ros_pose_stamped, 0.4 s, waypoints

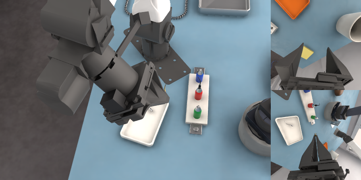R 156 -125 958, -38 50 -78, -61 50 61, 4. L 397 296 959, -3 2 -100, 0 100 2, 75. Camera 334 140 1470, -24 -50 -83, -85 52 -7
right_pose: {position: {x: 0.1557, y: -0.1248, z: 0.9576}, orientation: {x: 0.380, y: -0.864, z: -0.322, w: 0.077}}
right_gripper: {position: 0.0039}
left_pose: {position: {x: 0.3973, y: 0.2961, z: 0.9590}, orientation: {x: 0.001, y: -1.000, z: -0.010, w: 0.015}}
left_gripper: {position: 0.0750}

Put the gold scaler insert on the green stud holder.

right_pose: {position: {x: 0.1297, y: -0.1137, z: 0.9610}, orientation: {x: 0.128, y: -0.928, z: -0.248, w: 0.246}}
right_gripper: {position: 0.0000}
left_pose: {position: {x: 0.3974, y: 0.2960, z: 0.9589}, orientation: {x: 0.001, y: -1.000, z: -0.010, w: 0.015}}
